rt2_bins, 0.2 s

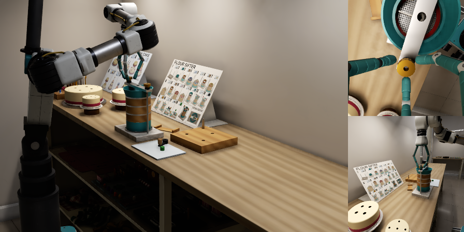R 434 238 250, 1 0 -100, -100 -7 -1, 36, tips 0 -25 200, 21 12 199, -21 13 200. Base. Camera 4 -1943 674, 27 93 -26, 96 -28 0

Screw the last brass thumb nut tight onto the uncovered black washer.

0 128 128 128 128 128 208 202 128 128 128 128 128 128 128 128 128 128 128 128
